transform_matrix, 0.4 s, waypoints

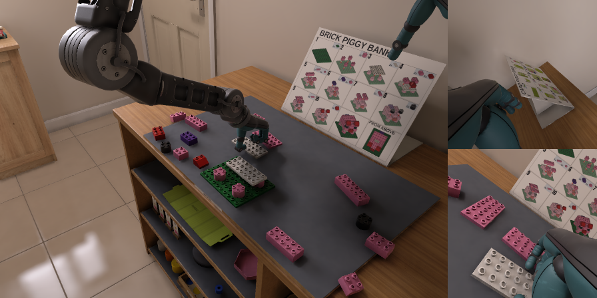R 43 -15 17, -1 2 -100, -1 100 2, 24, tips 16 20 106, 16 74 107, 7 44 74, -10 40 65. L 459 -29 406, 0 0 -100, -100 0 0, 96, tips 15 12 123, 21 -106 124, 4 -106 125, -13 -107 122. Base. Camera 680 -590 614, -66 49 -58, 60 80 -1
right matrix: -1.000 -0.010 -0.008 0.043 -0.010 1.000 0.020 -0.015 0.008 0.021 -1.000 0.017; gripper: 0.024; thumb: 0.016 0.020 0.106; index: 0.016 0.074 0.107; middle: 0.007 0.044 0.074; ring: -0.010 0.040 0.065
left matrix: 0.000 -1.000 -0.001 0.459 -1.000 0.000 0.000 -0.029 0.000 0.001 -1.000 0.406; gripper: 0.096; thumb: 0.015 0.012 0.123; index: 0.021 -0.106 0.124; middle: 0.004 -0.106 0.125; ring: -0.013 -0.107 0.122
base: 0.000 0.000 0.000

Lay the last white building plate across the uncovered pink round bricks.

right matrix: -1.000 -0.018 -0.002 0.044 -0.018 0.999 0.027 -0.014 0.002 0.027 -1.000 0.011; gripper: 0.023; thumb: 0.016 0.022 0.106; index: 0.016 0.072 0.107; middle: 0.006 0.044 0.075; ring: -0.010 0.040 0.066
left matrix: 0.000 -1.000 -0.001 0.459 -1.000 0.000 0.000 -0.028 0.000 0.001 -1.000 0.406
